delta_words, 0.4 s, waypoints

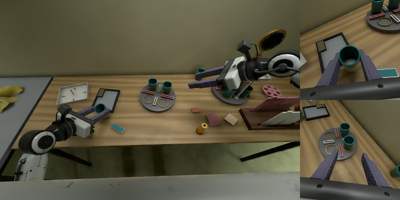R 195 378 373, -59 68 44, 60 0 80, 62. L -220 487 295, 32 58 75, 91 3 -42, 46. Base. Camera 562, 0 81 58, 100 0 0

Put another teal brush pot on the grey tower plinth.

R right 0 L right 129 up 22 away 62 tipnear 2 cw 11 tipleft 1 close 10 B500500500
